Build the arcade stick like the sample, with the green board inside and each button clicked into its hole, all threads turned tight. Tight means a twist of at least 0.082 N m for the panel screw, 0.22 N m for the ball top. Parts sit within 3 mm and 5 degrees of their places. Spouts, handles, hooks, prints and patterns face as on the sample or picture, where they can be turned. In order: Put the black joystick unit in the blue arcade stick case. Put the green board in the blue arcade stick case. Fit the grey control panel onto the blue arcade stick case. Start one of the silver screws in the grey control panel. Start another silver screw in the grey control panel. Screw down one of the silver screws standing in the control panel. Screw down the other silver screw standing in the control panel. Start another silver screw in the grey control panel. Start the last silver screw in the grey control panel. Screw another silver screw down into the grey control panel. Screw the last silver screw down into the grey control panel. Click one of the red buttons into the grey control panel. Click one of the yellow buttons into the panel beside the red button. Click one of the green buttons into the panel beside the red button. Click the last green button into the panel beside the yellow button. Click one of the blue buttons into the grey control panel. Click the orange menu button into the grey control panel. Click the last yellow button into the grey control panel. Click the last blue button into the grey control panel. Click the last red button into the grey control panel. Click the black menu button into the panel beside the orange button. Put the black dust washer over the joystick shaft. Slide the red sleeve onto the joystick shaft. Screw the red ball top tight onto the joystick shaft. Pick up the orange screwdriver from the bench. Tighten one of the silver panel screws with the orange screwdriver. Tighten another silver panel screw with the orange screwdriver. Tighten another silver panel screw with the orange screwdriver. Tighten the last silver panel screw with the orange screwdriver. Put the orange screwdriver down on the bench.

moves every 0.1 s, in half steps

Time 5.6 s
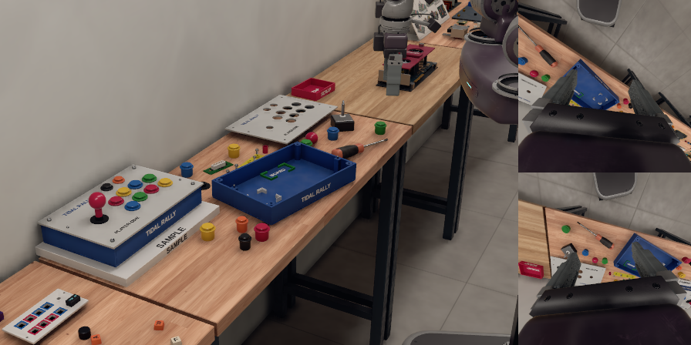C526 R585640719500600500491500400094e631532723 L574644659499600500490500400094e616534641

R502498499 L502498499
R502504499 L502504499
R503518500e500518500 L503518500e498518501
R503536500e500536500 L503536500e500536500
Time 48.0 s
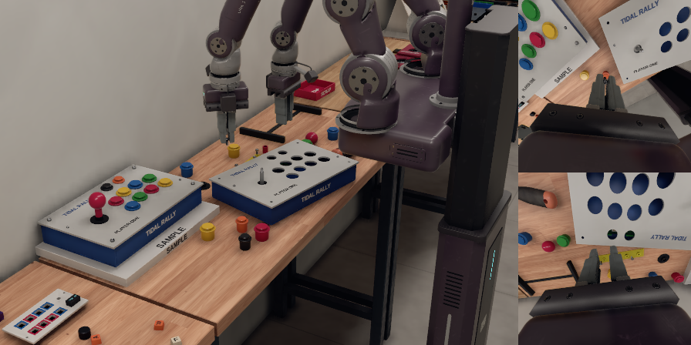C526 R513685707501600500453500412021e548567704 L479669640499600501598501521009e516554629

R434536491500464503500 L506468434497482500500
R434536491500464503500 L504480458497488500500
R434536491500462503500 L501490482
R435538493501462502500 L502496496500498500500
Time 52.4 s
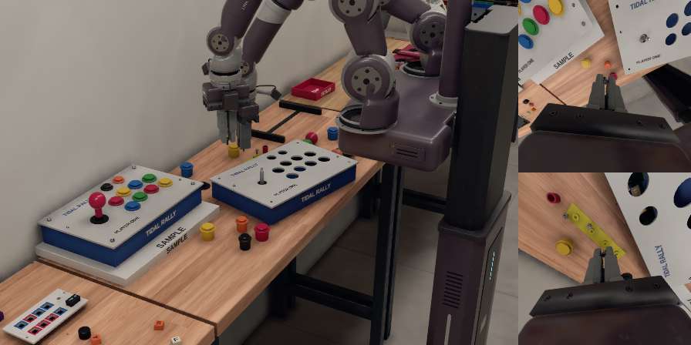C526 R489700707499600500545501411008e532589703 L480665633500600500596500528009e520551624

R541464522499466498500
R542466524500466500500
R541468522500468500500
R540472521502472499500
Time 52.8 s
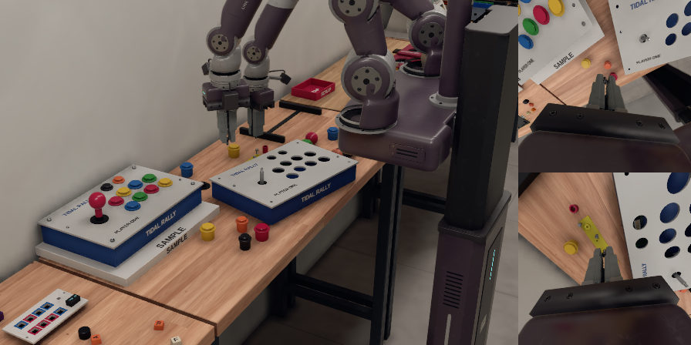C526 R497693711499600500565500424008e538581706 L480665633500600500596500528009e520551624

R529478516502480499500
hold
R506496501
L502498499
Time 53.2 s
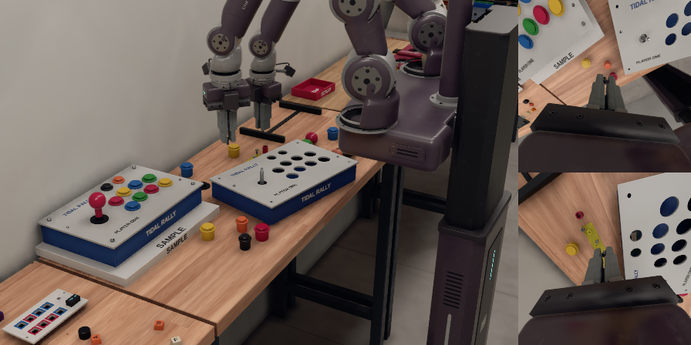C526 R501691713500600500572500430008e540578707 L480665633499600500596500528009e520551624

hold
B496498501
B486491502
B473482504
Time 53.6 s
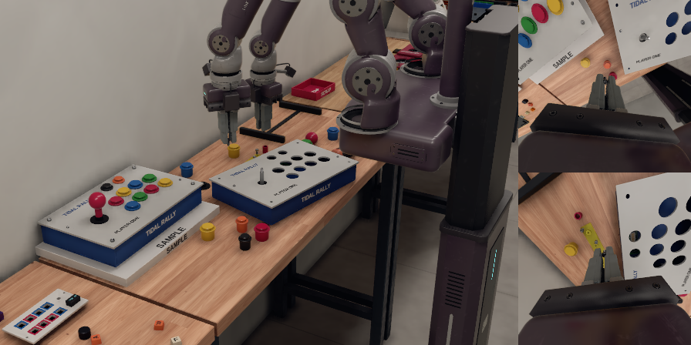C526 R502691713500600500572500430008e543577707 L481666632500600500596500529009e523551623

B465476505
B466476504
B474482503
B487492502
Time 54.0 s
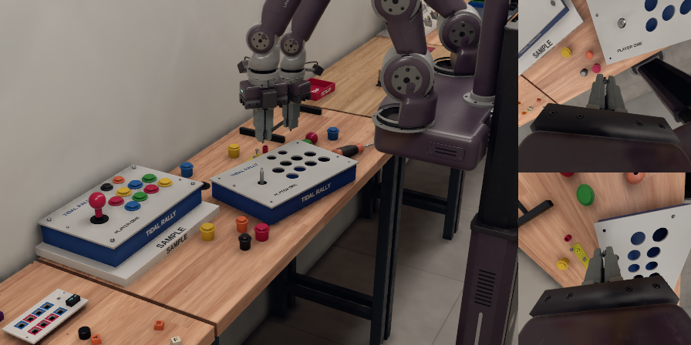C526 R521690713499600500573501431008e558577708 L501664632498600500596502530009e540551624

hold
hold
hold
hold
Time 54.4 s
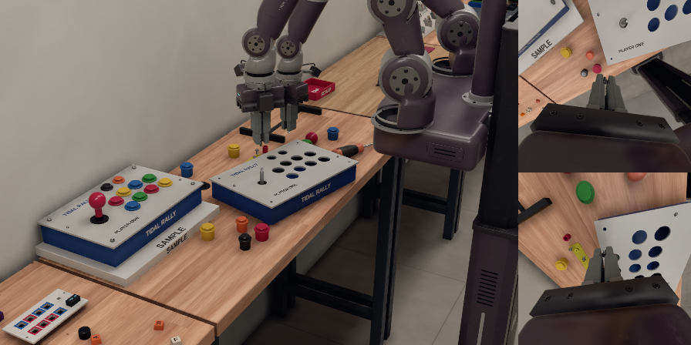C526 R518691713500600500573500431008e558578707 L498666632500600500595500530009e540551624

hold
R508496501
hold
hold
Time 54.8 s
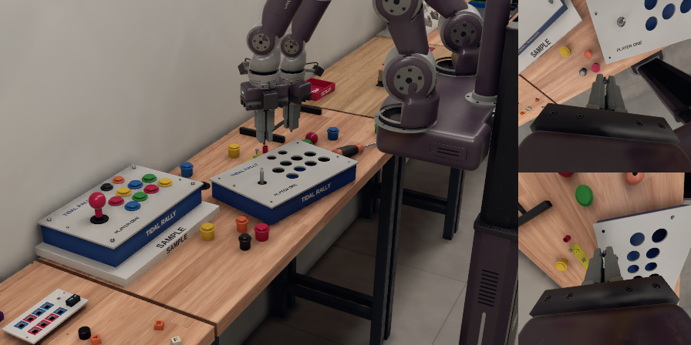C526 R520690713500600500573501431008e559578708 L500665632499600500595501530009e540551624

hold
hold
R516504508500490500500 L497508512500504500500
R526512516500480500500 L483522527500508500500
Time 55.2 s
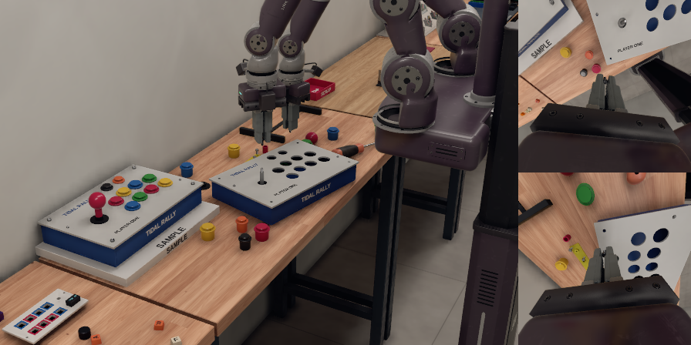C526 R520691713500600500574500433008e559578708 L499666633500600500596500529009e539552624

R527518520500480500500 L466540545500510500500
R523516521500484500500 L454550556501512502500
R517510513 L450556561500512503500
L450558561500510503500
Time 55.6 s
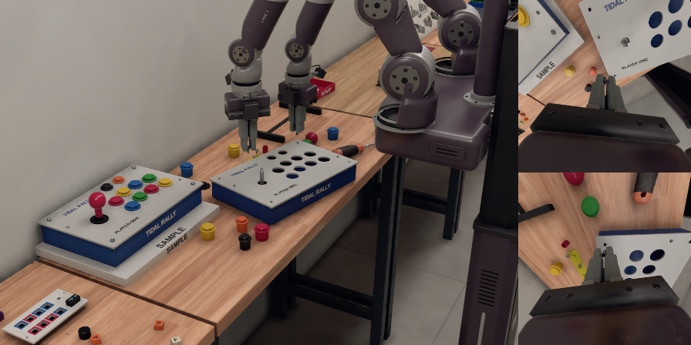C526 R524695717500600500582500442008e559579711 L490676644500600499598500521009e527561632

L452558563502510503500
L452556563502512503500
L452556563501512502500
L452554560501510502500
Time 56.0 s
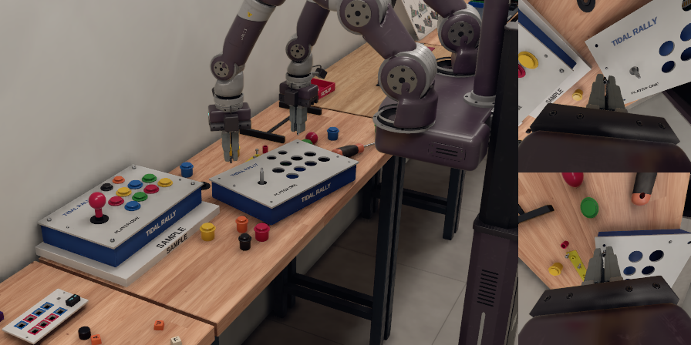C526 R525695717500600500582500442008e559578711 L479689657500600499599500513009e517575641

L461544548502510503500
L472530536502508503500
L486514518
L496504505
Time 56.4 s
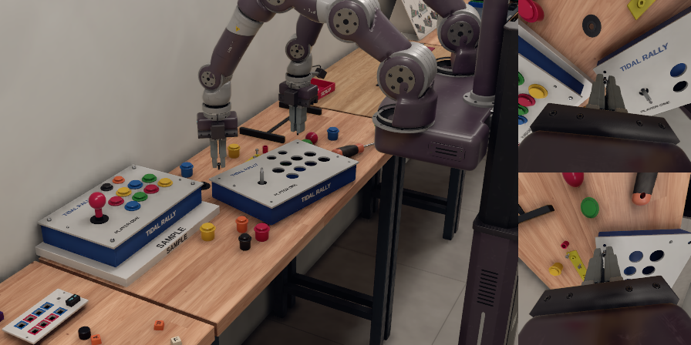C526 R524695717500600500582500442008e559578711 L473696664499600500600501508009e513584646

hold
hold
hold
hold
R501500502
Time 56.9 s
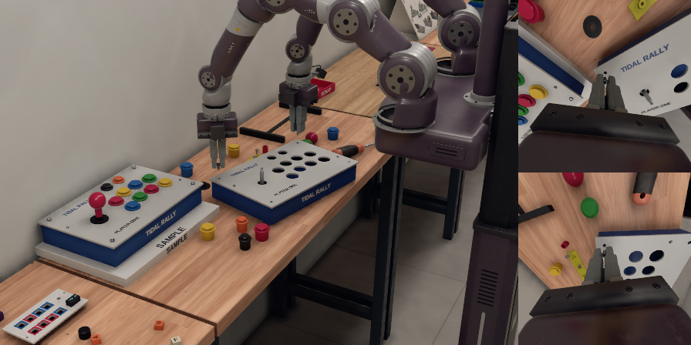C526 R524695717500600500582500442008e559578711 L472696664499600500600501508009e512584646

hold
hold
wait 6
R503506500 L503506500500502500500
R503514500498498501500 L503514500
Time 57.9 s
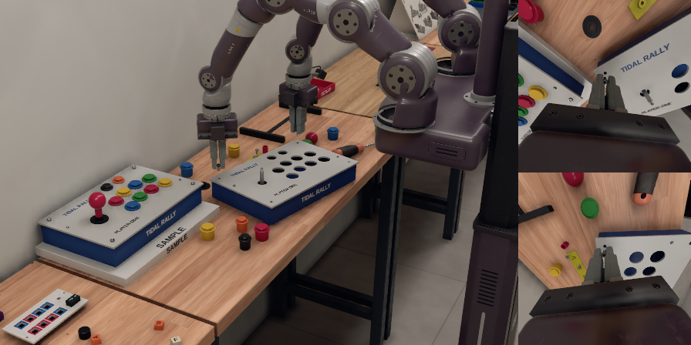C526 R524696717500600500582500442008e559579711 L472697664499600500600501507009e512585646

R502522499 L503520500
R502522499 L503520500
R503518500501500502500 L503516500
R503512500 L503512500
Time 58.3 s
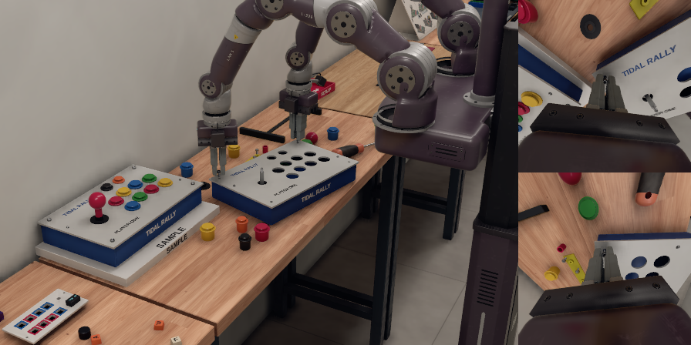C526 R524700717499600500582500443008e557582711 L473702665499600500600501507009e511588647

R502506499 L502508499
R502504499 L502504499
R503504500 L502502499
R503504500 L503502500
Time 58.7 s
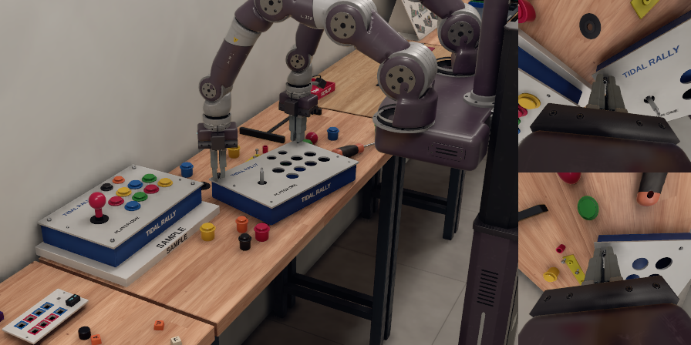C526 R524702717499600500582501443008e556584711 L472703664499600500600501507009e510589647

R503502500 L503502500
R503502500 L503502500
hold
hold
hold
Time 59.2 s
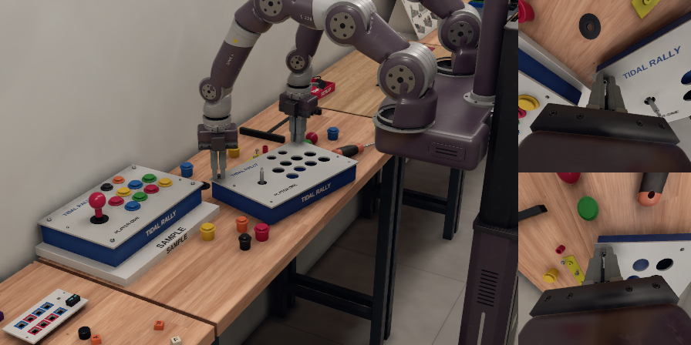C526 R524702717499600500582501443008e556584711 L473704665499600500600501507009e510590647

R503502500 L503502500
R503506500500508500500 L503506500500508500500
R503506500500544500500 L502504499500546500500
R503502500500584500500 L502500499500586500500
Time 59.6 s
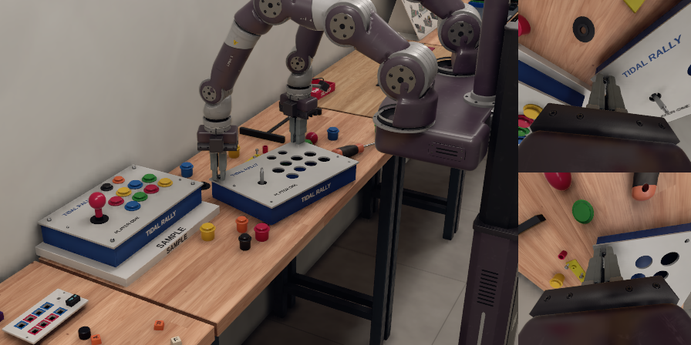C526 R524703717499600500568501427008e556585712 L473705665499600500599501485009e510590647

R503502500500606500500 L500498500500608500500
R503502500500610500500 L500498500498612501500
R503502500500612500500 L500498500498612501500
R503502500500612500500 L500498500500612500500
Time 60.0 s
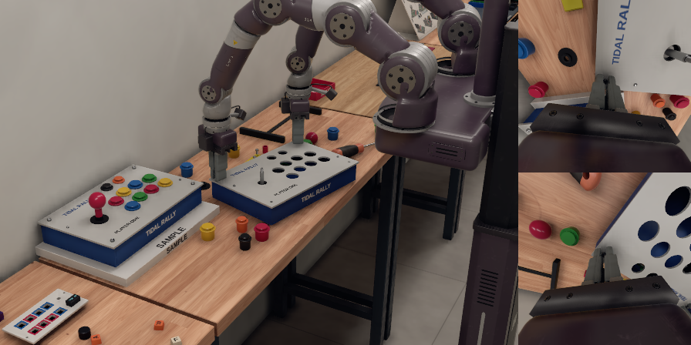C526 R524703717499600501495501400008e556585711 L472705665499600500557501418009e510591647

R503502500500610500500 L501498502500614500500
R503502500500610500500 L503498500498612501500
R503502500500610500500 L503498500500612500500
R503502500500610500500 L503498500500612500500
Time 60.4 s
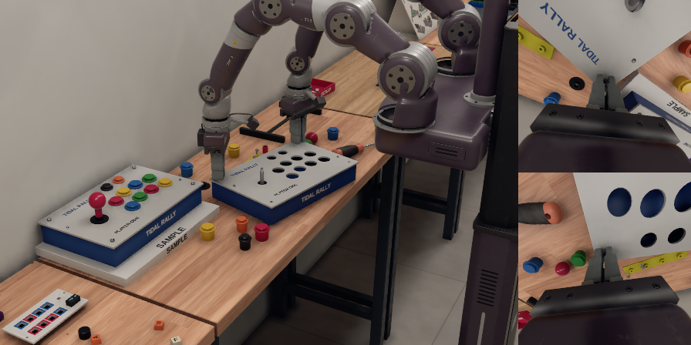C526 R524703717500600501425500434008e556585711 L472705665499600501478500402008e510591647

R503502500500612500500 L503498500500612500500
R503502500500612500500 L503498500498614501500
R503502500500610500500 L503498500498614501500
R503502500500610500500 L504498499500612500500
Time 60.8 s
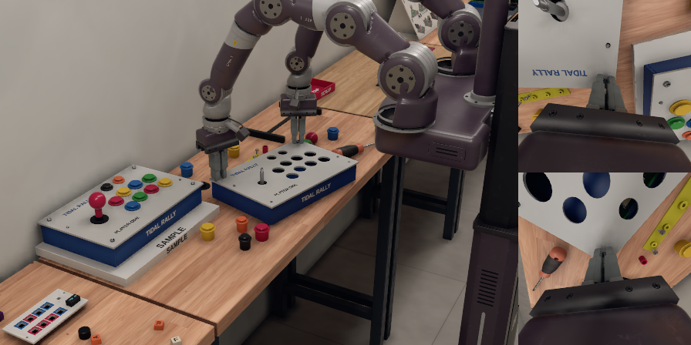C526 R524703717500600500400500508008e556585711 L472705666499600500413500450008e510591647

R503502500500612500500 L504498499500612500500
R503502500500612500500 L503498498500612500500
R504502499500610500500 L503498498498614501500
R504502499500610500500 L503498498498614501500
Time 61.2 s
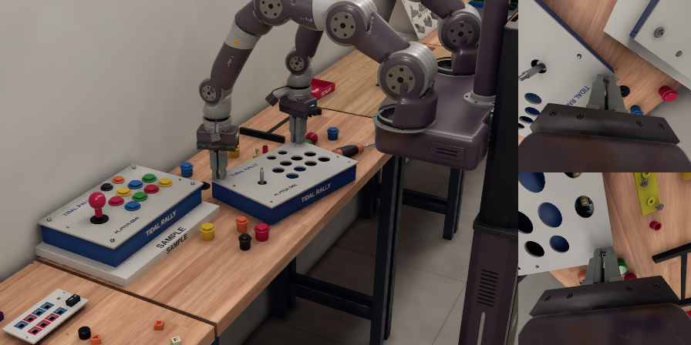C526 R524703717500600500436500577008e556585712 L473705666500600500405499530008e510591647

R504502499500612500500 L503498498500612500500
R504502499500604500500 L503498498500612500500
R504502499502566499500 L502498496501614502500
R503502500502526499500 L502498496501614502500
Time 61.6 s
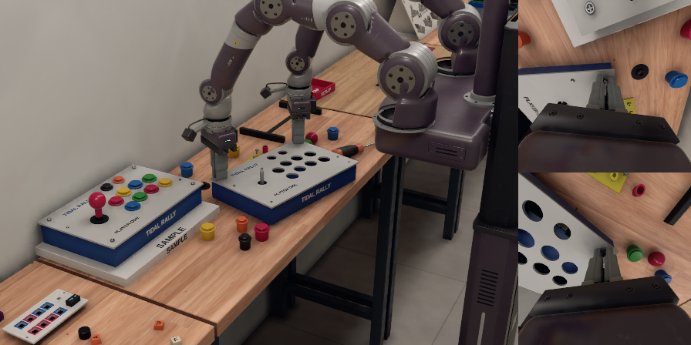C526 R524703717500600500490500599008e556585711 L473705665500600501457499590008e510591647

L502498496498612501500
L500498497498604501500
L500498497498566501500
L502498499500526500500
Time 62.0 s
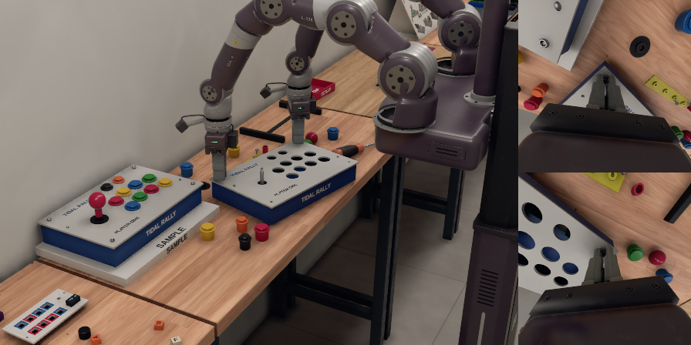C526 R524703717500600500491500600008e556585711 L473705665500600500516500599009e510591647

R503502500500500500500
hold
hold
R503502500500456500510 L502498499500454500510
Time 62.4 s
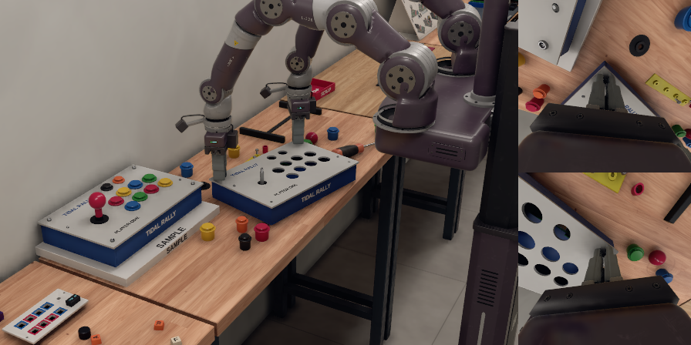C526 R524703717500600500488500599014e556585711 L473705665500600500514500599010e510591647

R503502500500410500509 L502498499498408501509
R502498499500390500500 L500496500498388501500
R502498499500388500500 L501496502500388500500
R503498500500388500500 L503498500500390500500
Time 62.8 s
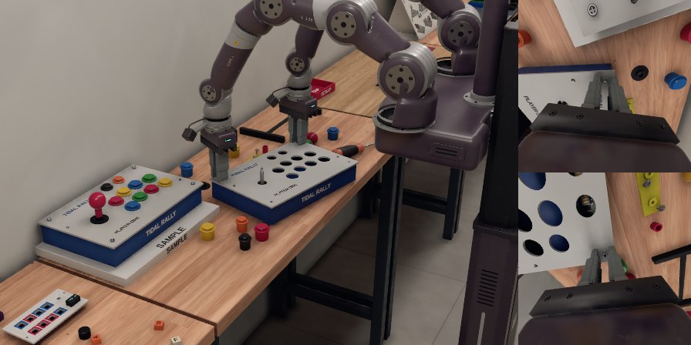C526 R525703717500600500421500561017e556585711 L473705665500600500438500579018e511591647

R503498500500388500500 L502498499500388500500
R503498500500388500500 L502498499500388500500
R500498500500388500500 L503498500500388500500
R500498500500388500500 L503498500500388500500
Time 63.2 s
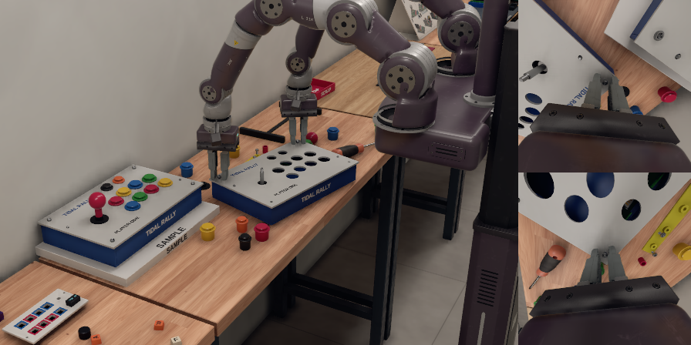C526 R524703717500600501401500484017e556585711 L473705665499600501400499509018e511591647

R503498500500388500500 L503498500500390500500
R503498500500388500500 L502498499500390500500
R503498500500390500500 L503498500500388500500
R502498499500390500500 L503498500500388500500
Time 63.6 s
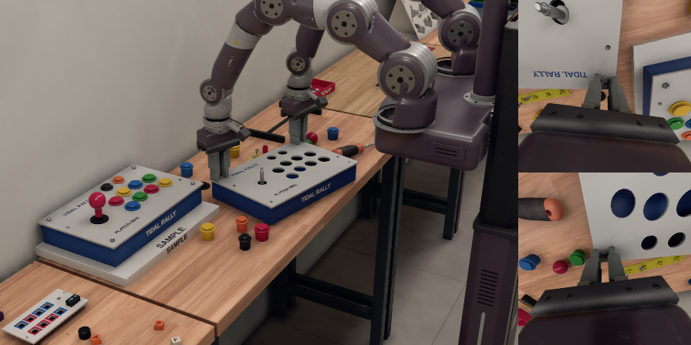C526 R524703717499600501444500417017e556585711 L473705665499600501425500433018e511591647

R503498500500388500500 L503498500500388500500
R503498500500388500500 L502496499500388500500
R503498500500388500500 L500496500500388500500
R502498499500388500500 L501498502500388500500
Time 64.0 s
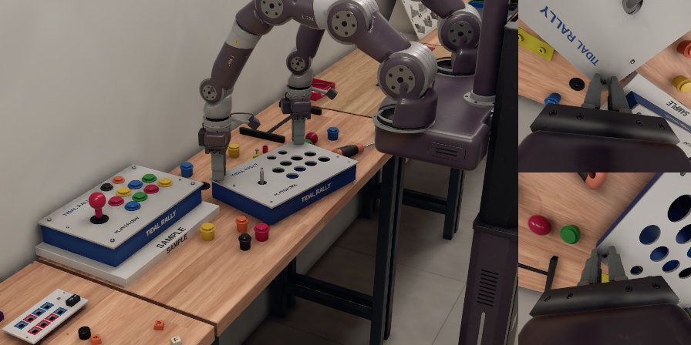C526 R524703717499600500523500403017e556585711 L473705665499600500498500400018e511591647

R502498499500388500500 L503498500500390500500
R503498500500388500500 L503498500500390500500
R503498500500388500500 L502498499500388500500
R502498499501390502500 L502498499500388500500
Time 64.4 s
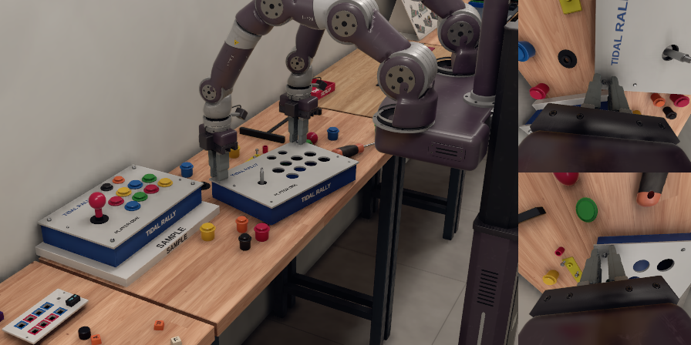C526 R525703717500600499587500450017e557585712 L473705665499600500571500430018e511591647

R502498499501390502500 L503498500500388500500
R503498500500388500500 L503498500501388502500
R503498500500388500500 L503496500501388502500
R503498500500388500500 L502496499500390500500
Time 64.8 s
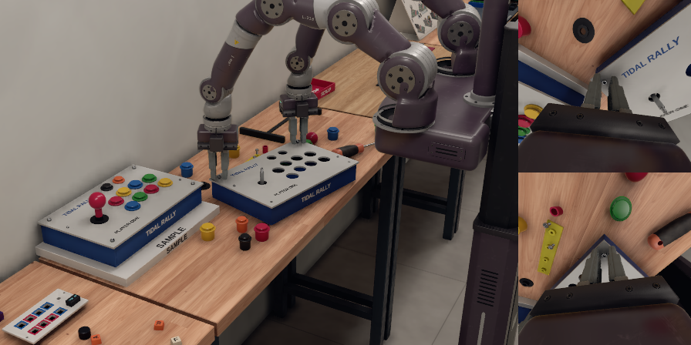C526 R525703717500600499596500529017e557585712 L473704665499600500600501504018e511591647

R502498499501388502500 L502498499500390500500
R500498500501388502500 L501498502500388500500
R503498500500396500500 L503498500500396500500
R503498500500434500500 L503498500500434500500
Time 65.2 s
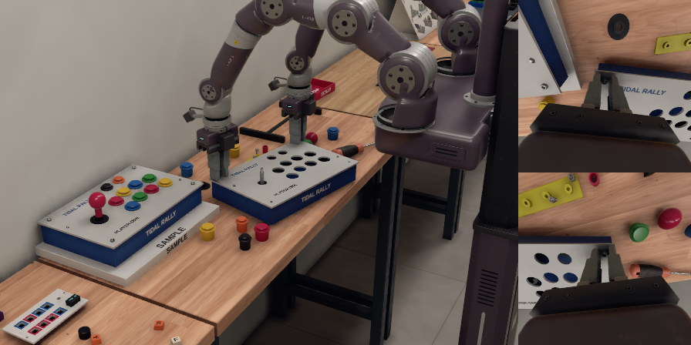C526 R524703717500600500549500587017e557585711 L473704665500600500570500571018e511591647

L503498500500474500500
R503498500500496500500
hold
L502498499
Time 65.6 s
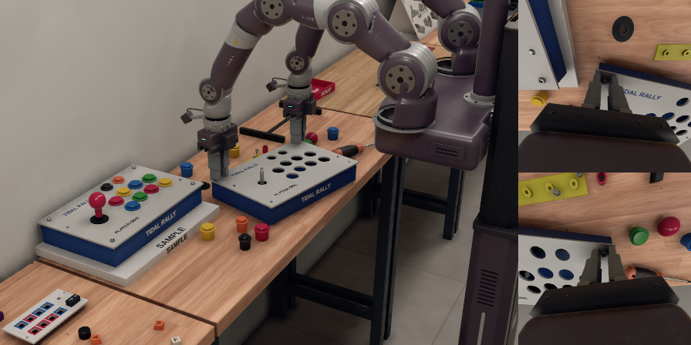C526 R524703717500600500545500589017e557585712 L473704665500600500566500575018e511591647

R502498499500508500483 L502498499498508501483
R502498499500546500500 L502498499500546500500
R503500500500586500500 L503498500500588500500
R503500500500608500500 L503498500500608500500
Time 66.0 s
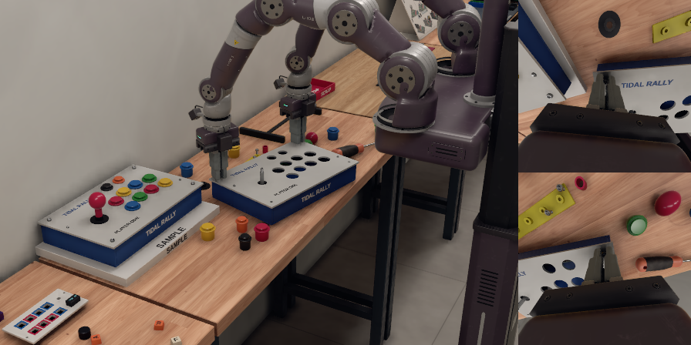C526 R524703717500600500577500563008e557585711 L473704665499600500591501541008e511591647

R503500500500612500500 L503498500500612500500
R503500500500612500500 L503498500500612500500
R503500500500612500500 L503498500500612500500
R503500500500612500500 L503498500500610500500
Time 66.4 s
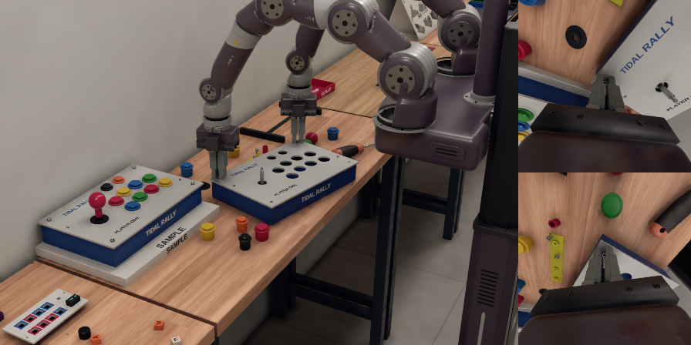C526 R524703717499600500599500486008e557585712 L473704665499600500592501461008e511591647

R503500500500612500500 L503498500500610500500
R503500500500610500500 L503498500502612499500
R503500500500610500500 L503498500502612499500
R503500500500612500500 L503498500500612500500
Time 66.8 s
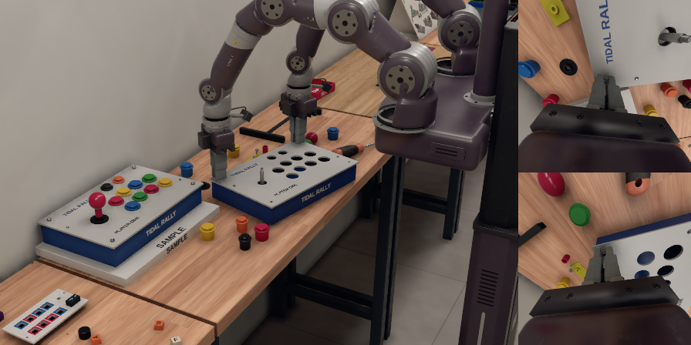C526 R524703717499600500558501419008e557585711 L473704665500600500535500406008e511591647

R503500500499612498500 L503498500500612500500
R503500500499612498500 L503498500500612500500
R503500500500612500500 L503498500500612500500
R503500500500612500500 L503498500500612500500
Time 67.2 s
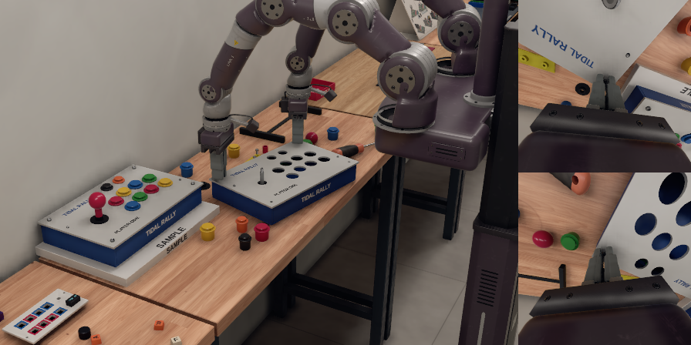C526 R524703717500600500480500402008e557585711 L473705665500600500456500410008e511591647

R503500500500612500500 L503498500500612500500
R503500500500612500500 L503498500500612500500
R503500500500612500500 L503498500500612500500
R503500500500612500500 L503498500500610500500
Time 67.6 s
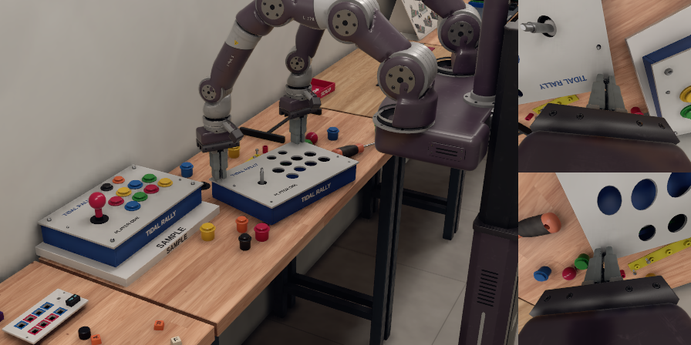C526 R524703717500600500415500448008e557585711 L473705665500600500404500471008e511591647

R503500500500612500500 L502498499500610500500
R503500500500612500500 L502498499500612500500
R503500500500612500500 L502498499500612500500
R503500500500612500500 L503498500500612500500
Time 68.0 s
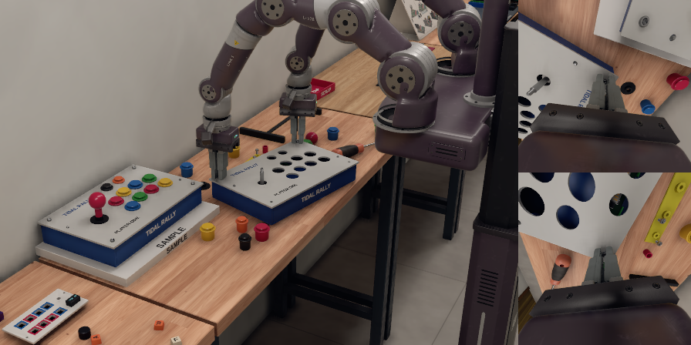C526 R524703717500600500404500527008e557585711 L473705665500600500413500550008e511591647

R503500500500612500500 L503498500500612500500
R503500500500612500500 L503498500500612500500
R503500500500610500500 L502498499500612500500
R503500500500610500500 L502498499500612500500
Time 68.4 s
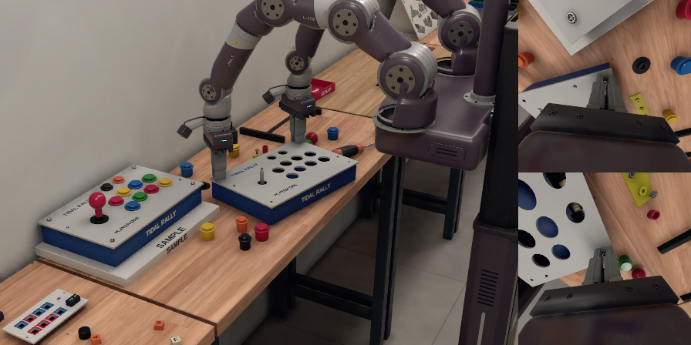C526 R524703717500600500453500588008e557586711 L473705665499600500478500597008e511591647

R503500500500604500500 L502498499500604500500
R503500500500568500500 L502498499500566500500
hold
L502498499500504500500
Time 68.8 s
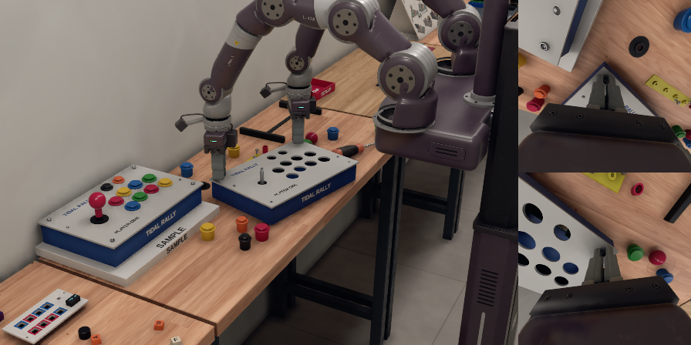C526 R524703717500600500491500600008e557586711 L473705665499600500517500599008e511591647

hold
R500500500501500502500
L502498499
hold
hold
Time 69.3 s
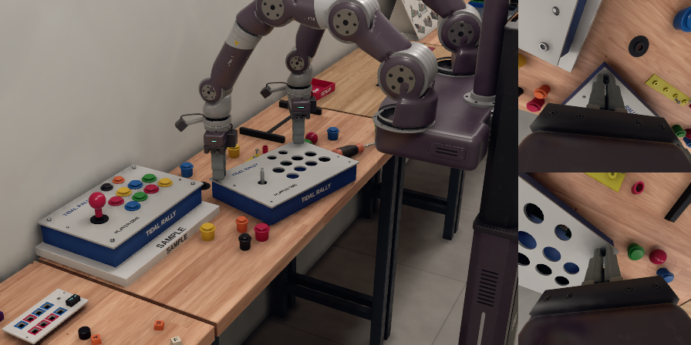C526 R525703717500600500492501600008e557585711 L473705665500600500517500599008e511592647

hold
hold
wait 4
R500498500500454500510 L502498499500454500510
R500498500498410501509 L502498499500410500509
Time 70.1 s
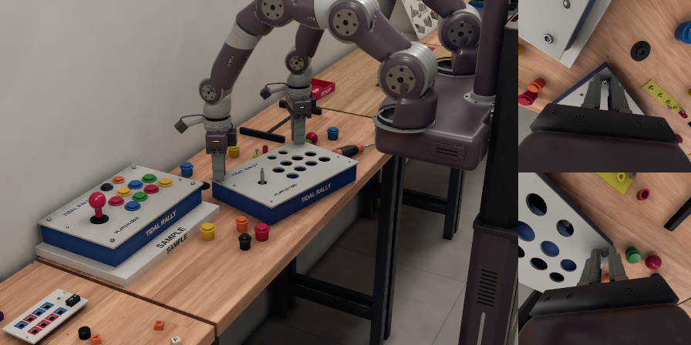C526 R524703717500600500470501595018e557586711 L473705665500600500495500600018e511592647

R503500500498390501500 L502498499498390501500
R503498500498388501500 L503498500498388501500
R504498499500388500500 L503498500498388501500
R504498499500388500500 L503498500500388500500
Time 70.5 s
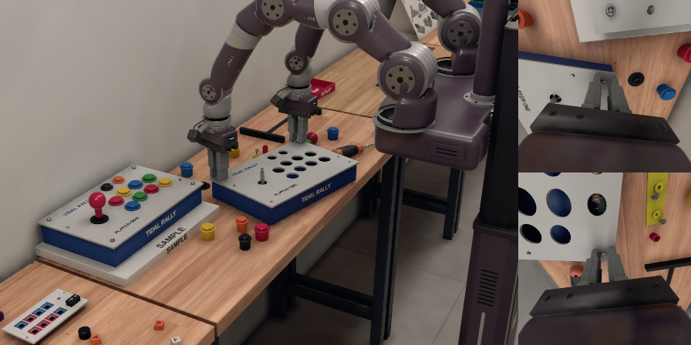C526 R525703717501600500410501544017e557586711 L473705665499600499424500565017e511592647

R503500500498388501500 L503498500500388500500
R503500500498388501500 L503498500500388500500
R503498500498390501500 L503498500500390500500
R502498499498390501500 L502498499500390500500
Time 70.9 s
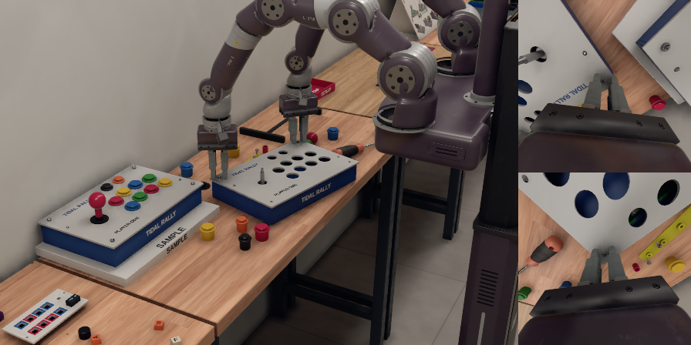C526 R525703717501600499407500464017e557586711 L473705665500600500401500489017e511592647

R502498499500388500500 L502498499500388500500
R503498500500388500500 L503498500500388500500
R501498502498388501500 L503498500498388501500
R501500502498390501500 L503498500500388500500
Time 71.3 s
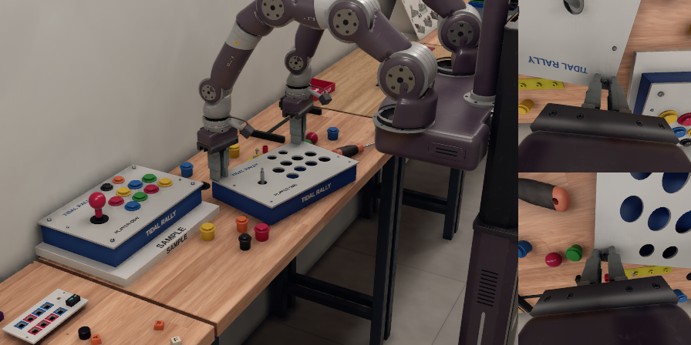C526 R525703717501600499462500407017e557586711 L473705665499600500440499420017e511592647

R503500500500388500500 L503498500500388500500
R502498499501388502500 L502498499500388500500
R502498499498388501500 L502498499500390500500
R502498499498388501500 L504498499500390500500
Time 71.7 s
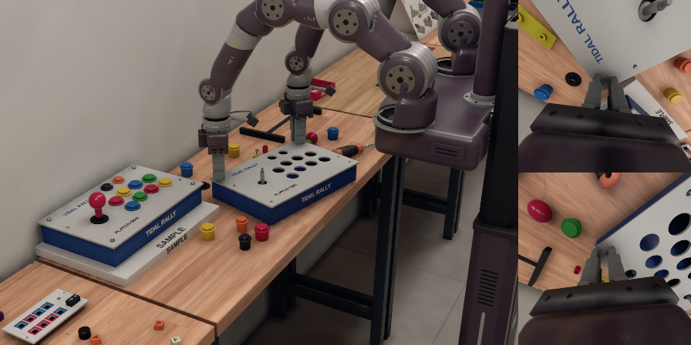C526 R525703717501600500542499409017e557586711 L473705665500600500517500401017e511592647

R503498500498390501500 L503498500500388500500
R503498500500390500500 L503498500500388500500
R503500500500388500500 L503498500500388500500
R502500499500388503500 L502498499500388500500
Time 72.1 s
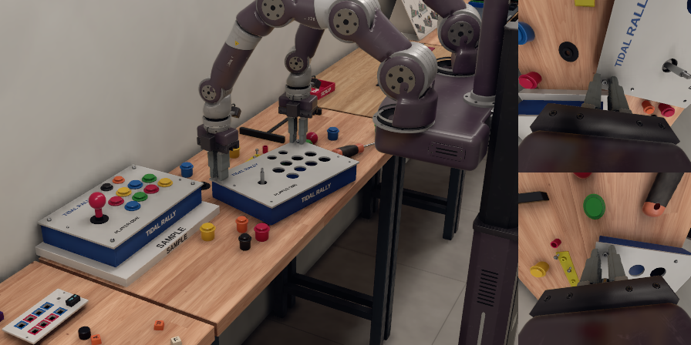C526 R524703717501600500595499468017e557586711 L473705665500600500584500445017e511592647

R503498500500388503500 L502498499498388501500
R503498500500388500500 L503498500498388501500
R503498500500388500500 L503498500500388500500
R502498499498390501500 L503498500500390500500
